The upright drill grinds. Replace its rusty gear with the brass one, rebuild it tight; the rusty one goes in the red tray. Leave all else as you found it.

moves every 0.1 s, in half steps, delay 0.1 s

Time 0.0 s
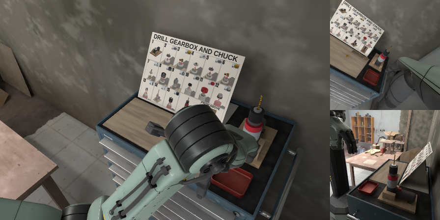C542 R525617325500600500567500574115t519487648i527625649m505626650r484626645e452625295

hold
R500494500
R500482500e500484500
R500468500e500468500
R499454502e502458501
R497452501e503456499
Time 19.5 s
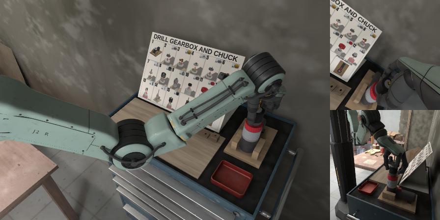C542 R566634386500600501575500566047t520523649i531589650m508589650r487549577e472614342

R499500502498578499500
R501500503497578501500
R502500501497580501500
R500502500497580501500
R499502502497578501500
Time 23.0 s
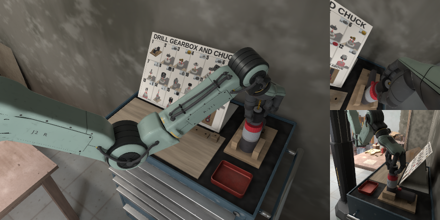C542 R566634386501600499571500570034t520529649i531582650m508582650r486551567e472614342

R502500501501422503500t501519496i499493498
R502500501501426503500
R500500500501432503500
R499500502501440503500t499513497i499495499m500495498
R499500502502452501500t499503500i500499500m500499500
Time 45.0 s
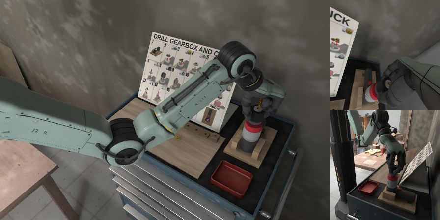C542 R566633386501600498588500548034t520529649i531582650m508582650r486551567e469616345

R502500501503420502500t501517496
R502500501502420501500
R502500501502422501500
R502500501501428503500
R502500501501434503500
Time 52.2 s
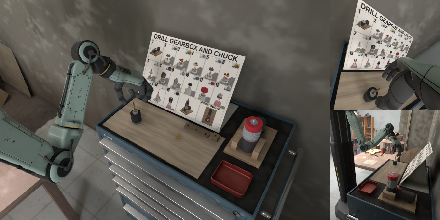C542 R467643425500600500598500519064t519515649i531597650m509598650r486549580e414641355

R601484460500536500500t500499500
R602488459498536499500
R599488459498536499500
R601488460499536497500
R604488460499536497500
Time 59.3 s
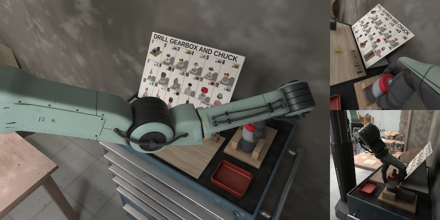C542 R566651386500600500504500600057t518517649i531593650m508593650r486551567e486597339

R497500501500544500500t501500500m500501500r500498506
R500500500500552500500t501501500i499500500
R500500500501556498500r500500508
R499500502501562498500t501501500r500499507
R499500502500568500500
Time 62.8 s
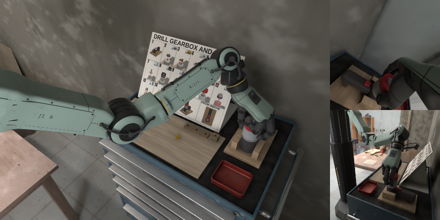C542 R566651386500600500584500446048t520522649i531589650m508589650r486550569e465615359

R500498500500424500500r500501498
R500500500501426498500r500502499
R498500499503428499500t500516497i499492498
R498500499502428501500m501492497
R500500500502428501500t500515497
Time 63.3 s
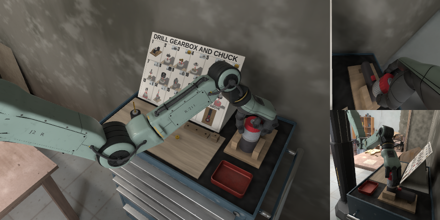C542 R566651386500600499599500514048t520522649i531589650m508589650r486552568e461623348

R500498500502430501500t500517497i499491499
R500498500502430501500t501521496i499490498m500490497
R499498502502428501500t501523495i499489498m499489497
R499498502502428501500
R498498499502428501500m500489497
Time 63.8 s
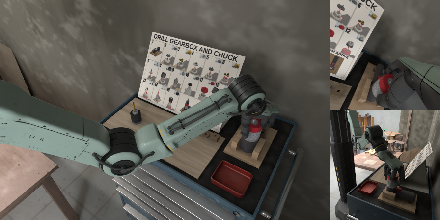C542 R566651386501600499568500573047t519522649i531589650m508588650r486552568e469618341

R500498500501428503500t501522496
R500498500501434503500
R498498499502440501500
R497498501502444501500t500517497i499492499m500492498
R500498500499454502500t500507499i499497499m500497499
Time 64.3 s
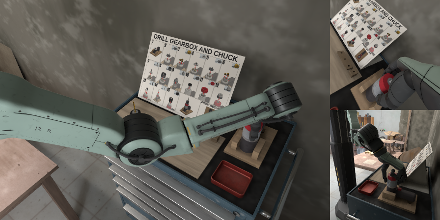C542 R566651386501600500513500599048t520522649i531589650m508589650r486552568e483602339

R500498500499464502500t501500500i500501500m500501500
R497498501500480500500t500499500
R497498501502494501500i500501500m500501500
R498500499t499500500m500501500
R500500500500500500500t500498500i500503500m500503500
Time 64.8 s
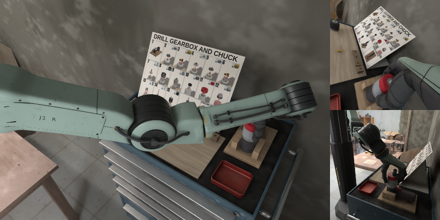C542 R566651386500600500496500600052t520519649i531591650m508591650r486552568e488593340

R500500500t500496500i500504500m500504500
Rt500497500i500503500
R500500500500514500500t500499500r500498503
R500500500500528500500r500497507
R498500499500540500500t500501500r500497508
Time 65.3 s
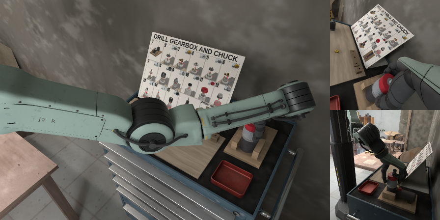C542 R566651386500600500506500600059t520517649i531594650m508595650r486550571e485598339

R497498501500548500500r500498508
R497500501500552500500
R500502500500558500500r500500503
R500502500498564499500
R499502502498568499500r500500501
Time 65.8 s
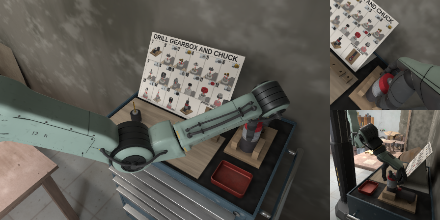C542 R566651386500600500556500583058t520517649i531594650m508595650r486548579e472615340

R499500502500572500500
R499500502500572500500
R499500502498570499500
R499500502498570499500
R502500501498572499500
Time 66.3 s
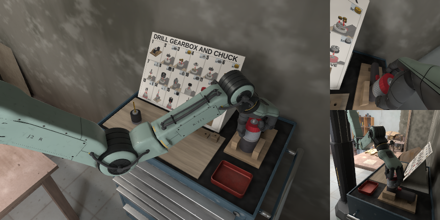C542 R566651386500600501596500528058t520517649i531594650m508595650r486548580e462623345

R502500501497572501500
R499500502497570501500
R499500502497570501500
R499502502497572501500
R501500503497574501500
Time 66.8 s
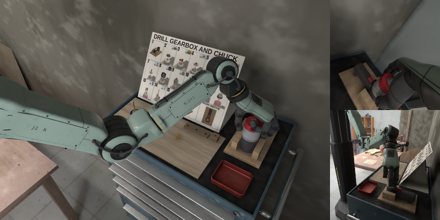C542 R566651386500600502592501461058t520517649i531594650m508595650r486548580e463618355

R501500503497576501500
R500498500497568501500
R500498500496558502500
R499500502496552502500t499501500i500499500m500499500
R500500500499546502500t499504500i500496500m500495500
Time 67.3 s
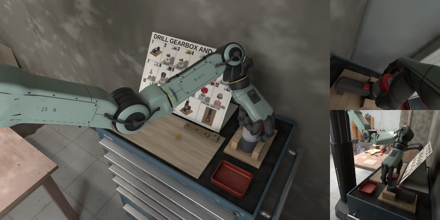C542 R566651386500600500552500415058t520518649i531594650m508594650r486548580e472602366

R500498500500538500500t500505500i500495500
R498498499500522500500t500505500i500495500m500495500
Rt500501500i500499500m500499500
Rt501514498i499493499m500492498r500500498
R500498500499498502500t502528494i498487498m500487496r500500496
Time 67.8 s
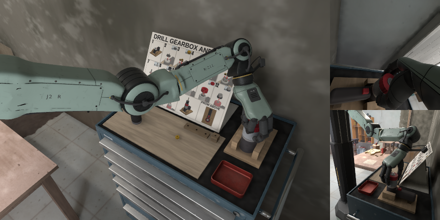C542 R566651386500600500536500407050t519521649i531590650m508590650r486548579e477594369

Rt503535490i498483496m499483494
R500498500500498500500t503532492i498485497m499485495r500500496
R500498500501488498500i498484497m499484495r500500497
R498498499500474500500t502528493i498485497m500485496r500500497
R498498499500460500500t502525494i498486497m500487496r500501497
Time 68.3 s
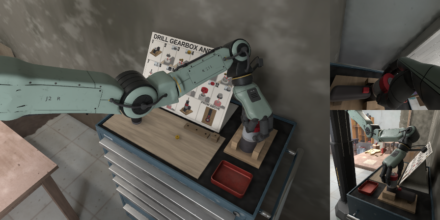C542 R566651386500600500545500411047t520523649i531589650m507589650r486548573e474598368

R500498500500450500500t500522495i498488498m501488497r500501497
R500498500500444500500t500520496i499489498m501490497r500501497
R500498500500436500500t500519496i499490498r500501497
R500498500501428498500t500518497m500491498
R500498500501426498500i499491499r500501498
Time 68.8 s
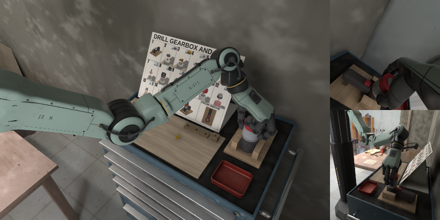C542 R566651386500600500587500450048t519522649i531589650m508589650r486550569e464616358

R498498499500426500500r500502499
R498500499500426500500
R500500500502426501500t500517497
R500500500502428501500
R500500500502430501500t500516497i499492498m500492497
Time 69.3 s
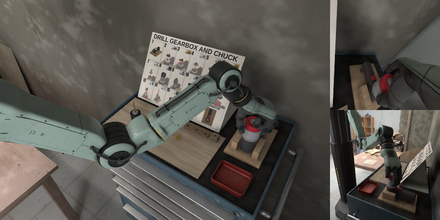C542 R566651386500600499598500518048t519522649i531589650m508589650r486552568e461622347

R500500500502430501500m500492498
R500500500502430501500t500515498
R500498500502430501500t500518497i499491499m500491498
R500500500503428502500t500520496i498490498m500490497
R500500500502426504500t501521496
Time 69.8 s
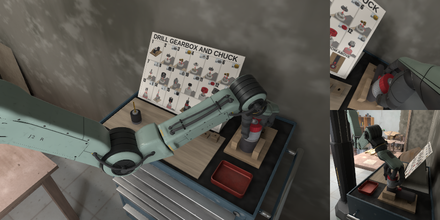C542 R566651386501600499565500576048t519522649i531589650m508589650r486552568e469617340

R500498500501428503500t501520496
R500498500501436503500
R498498499501442503500
R498498499502446501500t500514498i499494500m500494499
R500500500501456503500t500503500i500498500m500498500
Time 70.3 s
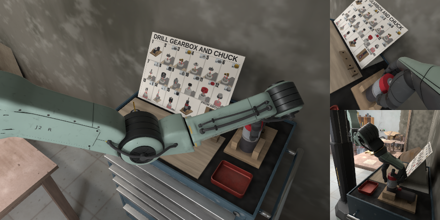C542 R566651386501600500510500599048t520522649i531589650m508588650r486552568e483601339

R498498499501468503500t500499500i500501500m500501500
hold
Rt499499500i500501500m500501500
R497500501500502500500m500501500
R497500501500506500500t499496500i500504500m500504500
